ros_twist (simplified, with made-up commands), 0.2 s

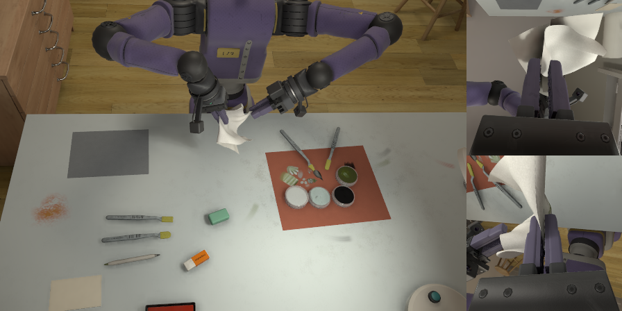R 371 -61 181, 7 41 -91, -15 -89 -42, 2. L 338 26 169, 20 -83 -52, 98 15 15, 8. Camera 983 -156 958, -54 12 -83, 8 99 9

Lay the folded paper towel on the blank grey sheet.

right_twist: {linear: {x: 0.002, y: -0.002, z: -0.001}, angular: {x: 0.00, y: 0.00, z: 0.00}}
right_gripper: {position: 0.000}
left_twist: {linear: {x: 0.010, y: -0.045, z: -0.013}, angular: {x: 0.00, y: 0.00, z: 0.00}}
left_gripper: {position: 0.000}
